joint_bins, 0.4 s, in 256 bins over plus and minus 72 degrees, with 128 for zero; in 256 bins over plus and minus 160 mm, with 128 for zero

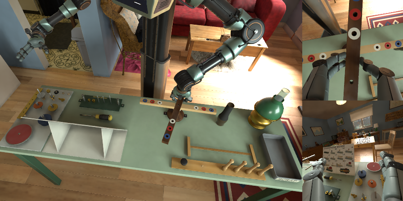R joints -4 41 63 139 -72 -13, 488 -375 318, 60 79 -7, 78 -61 -17, 126, tips 0 -75 146, 12 74 147, -12 74 147. L joints -51 51 121 49 -78 -49, 98 354 182, -35 -12 -93, -33 94 1, 26, tips 0 22 144, 12 -21 146, -12 -21 147. Torso joints 931. Base. Camera 711 607 916, -52 -38 -76, -64 77 5

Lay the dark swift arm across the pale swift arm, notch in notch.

128 128 128 128 128 128 255 128 128 128 128 128 128 128 128 128 117 111 125 117 140 137 23 128 128 128 128 128 128 128 128 128 128 128 128 128
